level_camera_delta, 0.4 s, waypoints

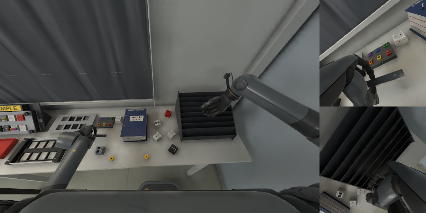R 249 469 374, -87 50 -3, 50 87 2, 13, tips 17 32 123, 25 62 125, 6 61 125, -14 62 121. L -435 674 301, 0 100 1, 28 1 -96, 6, tips 17 -30 107, 25 -59 109, 6 -45 63, -13 -42 57. Base. Head 0 50. Camera 722, 0 77 64, 100 0 0

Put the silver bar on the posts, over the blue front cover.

R500500500500500500501t500500500i500500500m500500500r500500500 L531435516499529500494t501495499i499505497m500500500r500501501 B500500500
